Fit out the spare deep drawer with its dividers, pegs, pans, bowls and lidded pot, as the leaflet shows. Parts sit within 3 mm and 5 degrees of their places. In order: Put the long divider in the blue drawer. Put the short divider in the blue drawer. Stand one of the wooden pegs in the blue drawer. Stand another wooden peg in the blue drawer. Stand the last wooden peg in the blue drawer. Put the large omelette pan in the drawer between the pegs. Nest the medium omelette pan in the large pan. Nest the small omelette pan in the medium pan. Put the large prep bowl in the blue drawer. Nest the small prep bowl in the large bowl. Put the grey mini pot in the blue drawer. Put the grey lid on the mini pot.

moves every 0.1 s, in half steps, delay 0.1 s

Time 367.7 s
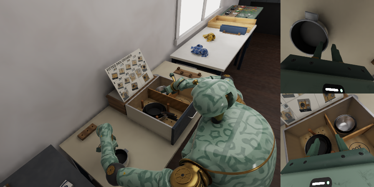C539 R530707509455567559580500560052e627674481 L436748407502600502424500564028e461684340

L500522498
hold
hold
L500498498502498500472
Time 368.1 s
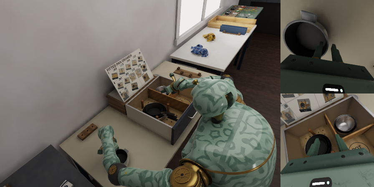C539 R530707509455567559580500560052e627674481 L436752407501600501423500564028e462685341

hold
L500498500500500500500
hold
L500496500
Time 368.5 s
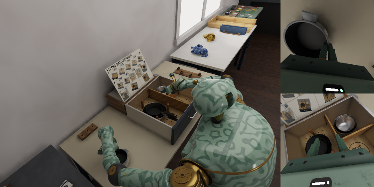C539 R530707509455567559580500560052e627674481 L436751407501600501423501564006e462685341

L500476500
L500452500
R502498498 L500420500
L502394498
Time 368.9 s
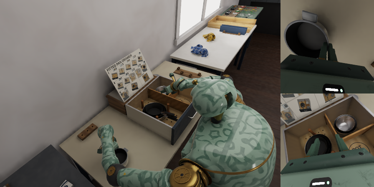C539 R530707509455567559580500560052e627674481 L435747407500600502423499563006e461684339

L502382500e478438496
L502384500e482436501
L502386500e485438503
L500390500e489440504
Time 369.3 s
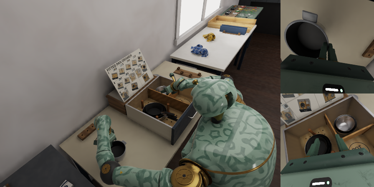C539 R530707509455567559580500560052e627674481 L436723407500600501423499564006e456670337

L500410500e493448505
L502436500e497462506
L502464498e499480504
Le501490504
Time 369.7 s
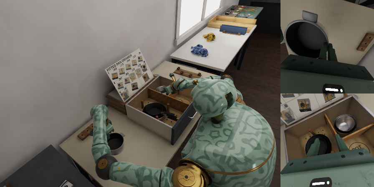C539 R530707509455567559580500560052e627674481 L435707407500600502423499564006e455662337

hold
hold
hold
L502494498497500495500
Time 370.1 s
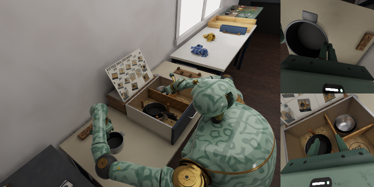C539 R530707509455567559580500560052e627674481 L435706407500600502423499564006e455662337

L502494498 B500498501
B500491504
B501481509
B502471513
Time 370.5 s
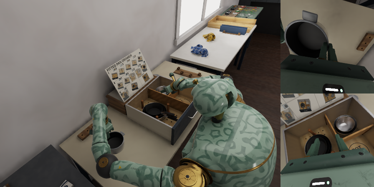C539 R530706511455567559579500561052e628674484 L437706408501600501422500563006e457662339

B502461517
B502454521
B503449524
B503444525
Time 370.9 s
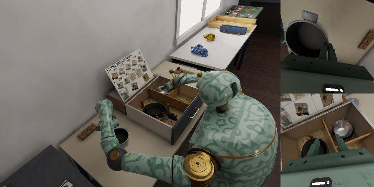C539 R531707524451567556575500566052e630674502 L444706415501600501419500558006e468662348

B503441526
B503440527
B504442526
B504445525
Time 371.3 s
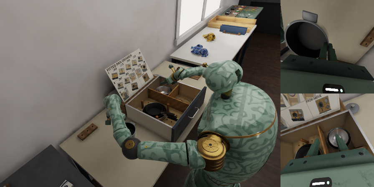C539 R532707541447567552570500572052e632674527 L453706426501600501414500551006e483662360

B503450523
B502456520
B502464516
B501473512
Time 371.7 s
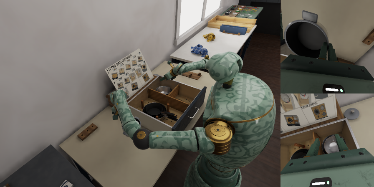C539 R531707553444567548565500576052e631674545 L460706434501600501411500546006e493662370

B501483508
B500493503
B499495502
B498489505
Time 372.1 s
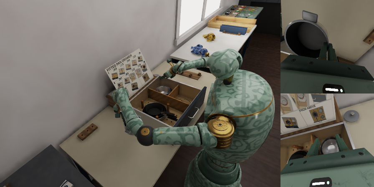C539 R530707556443567547564500577052e631674550 L461706435501600501411500545006e496662372

B496480510
B495472513
B494466516
B493459519
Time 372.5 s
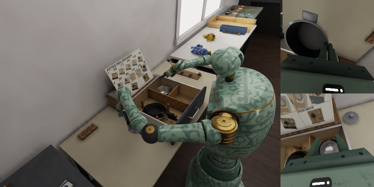C539 R531707562441567545561500579052e633674560 L467706439501600501409500541006e504662377

B492454522
B491450524
B491448525
B491447525
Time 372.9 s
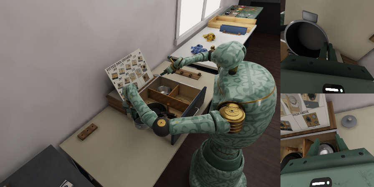C539 R533707573438567541556500583052e634674578 L477706446501600501406500535006e518662387

B491447525
B491449524
B492452523
B493456521
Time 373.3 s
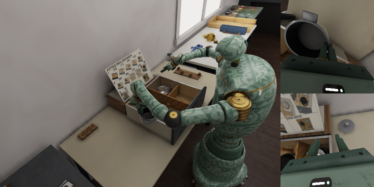C539 R534707586436567536550500587052e634674597 L487706455500600501404500528006e532662398

B493461519
B494468515
B495475511
B497483508
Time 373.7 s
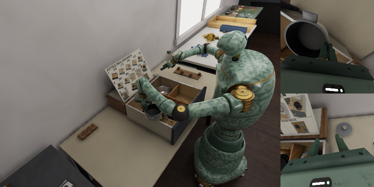C539 R534707593434567534546500589052e634674608 L493706460500600501403500524006e540662405

B499491505
B499496502
B497493503
B493486507
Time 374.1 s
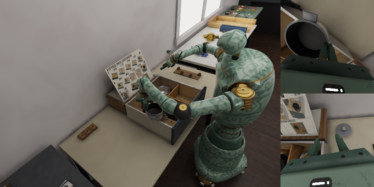C539 R534707595434567533544500590052e634674613 L495707461501600501403500522006e544662408

B490478511
B488472514
B485466517
B483462519
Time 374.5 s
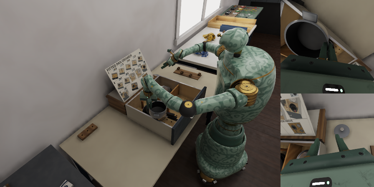C539 R536707599432567530541500591052e635674619 L501706465500600501402500519006e550662412

B481458521
B481455523
B480453524
B480452524
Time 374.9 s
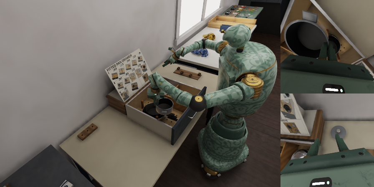C539 R540707609430567525534500594052e637674638 L515706473500600501401500512006e569662425

B480453524
B480455523
B481458521
B484462519
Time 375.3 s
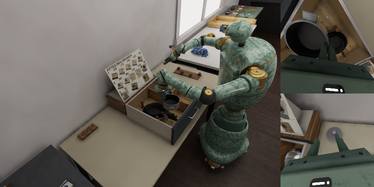C539 R543707619429567521528500596052e638674654 L528706481500600501400500505006e585662437

B486467516
B488474513
B491480511
B494487507
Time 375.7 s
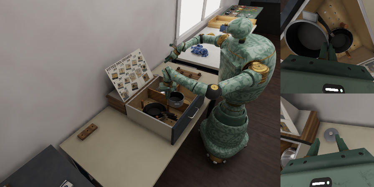C539 R544707625428567517524500597052e637674664 L535706486500600501400500501006e594662444

B497494503
hold
hold
hold
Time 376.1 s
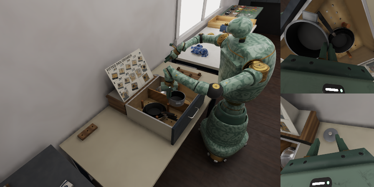C539 R544707626428567517523500597052e637674665 L536706487500600501400500500006e595662446

hold
L514494521500508498500
L526494546501518496500
L542494571499528496500
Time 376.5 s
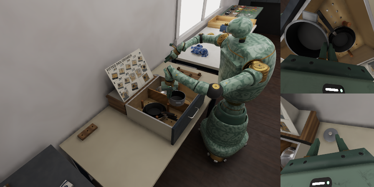C539 R544707626428567517523500597052e637674665 L538706491500600501400500506006e594662446

L550494589499536496500
L556494594499538496500
L556494594501538496500
L556496594501538496500
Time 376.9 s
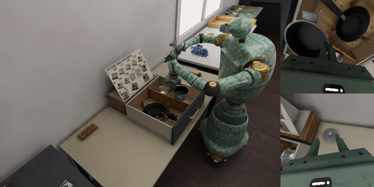C539 R544707626428567517523500597052e637674665 L549706510501600500406501533006e592663454

L556504594499538496500
L549528585499534496500
L542554571499528496500
L530576548499520496500
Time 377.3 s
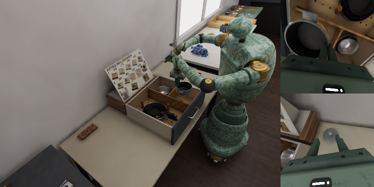C539 R544707626428567517523500597052e637674665 L559711527503600500416502554006e591665462

L519584530498512498500
L512584512498506498500e517566517
L506578503e518560512
L502566498e517544509
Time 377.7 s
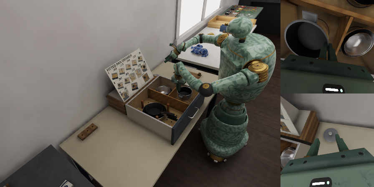C539 R544707626428567517523500597052e637674665 L562731533503600499421503561006e594682469

L501548496e513528507
L501524496e507514503
Le500502502
L500496498
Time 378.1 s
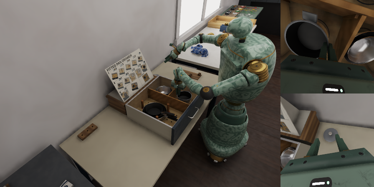C539 R544707626428567517523500597052e637674665 L562739533503600499421503561006e596686470

hold
L502496498
L502504498496500499500
L501512496
L500518498
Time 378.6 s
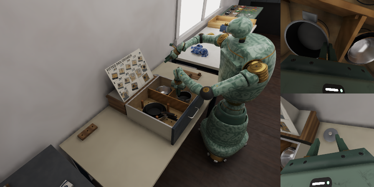C539 R544707626428567517523500597052e637674665 L562740532503600499421503561006e596686470

L502520498
L504518499
L502512500
L502506500
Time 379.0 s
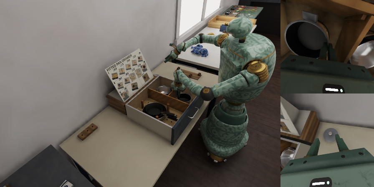C539 R544707626428567517523500597052e637674665 L562745532503600498420503561006e597689471

L502502500
L502500498
hold
hold
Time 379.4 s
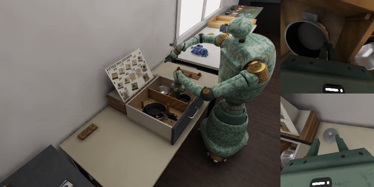C539 R544707626428567517523500597052e637674665 L562746532503600498420503561006e598690471

L502500498500500502510
L502500498500500502507
L502500498498500500500
hold
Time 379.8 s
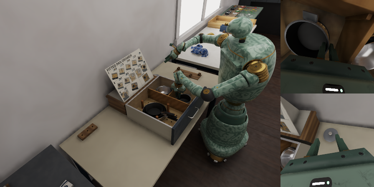C539 R544707626428567517523500597052e637674665 L562746532502600498420502561013e598690471

R493510503500502498500 L500488500
R483530505499504494500 L500468500
R468556510496506489500 L499444494500502500500
R454578516495508485500 L499422486498504502500
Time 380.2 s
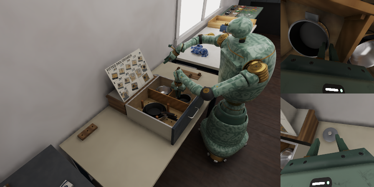C539 R540713627432571518526500597052e634677663 L562740532502600498421503561013e596687470

R448592519495510483500 L497416463493506505500
R446596516495512483500 L494420436488510510500
R446596516495512483500 L492426415485514514527
R446592516495512483500 L491432405483518515500
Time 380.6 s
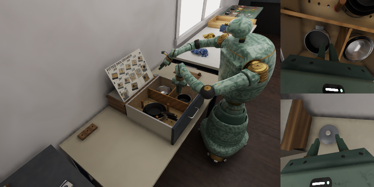C539 R528734631443580520534500594052e624687653 L560723520494599491425501566027e593675459

R454580516495510485500 L492438403483518515500
R465560512496506489500 L491442399481518515500
R480534507497504495500 L489452394481520517500
R493514503 L490464390482520519500e537494421
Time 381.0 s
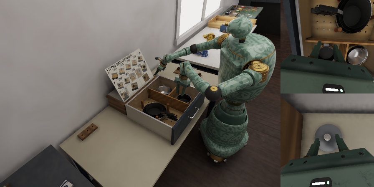C539 R521747634451585520539501592052e616691644 L558711499479596481435501576040e596667443

L488478388482520521500
L489490386482520521500
L487496386484520521500
L486496388485520524500
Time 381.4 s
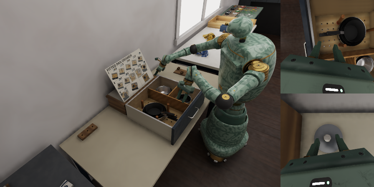C539 R520748634451585520539501592052e616691644 L555708475461589474447501585040e608671425

L488494388485520524500
L488494390487522524500
L488496392487522526500
L490496392489520526500
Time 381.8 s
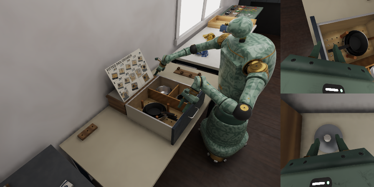C539 R520748634451585520539501592052e616691644 L551708451442577474461501592040e628674409

L491492407490518522500
L493492431493516517500
R500498500 L495496460496510511500
L499498484
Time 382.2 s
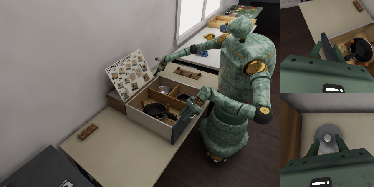C539 R520748634451585520539501592052e616691644 L549706436430567477471502596040e643669401

hold
hold
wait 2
R496518501
R489538502
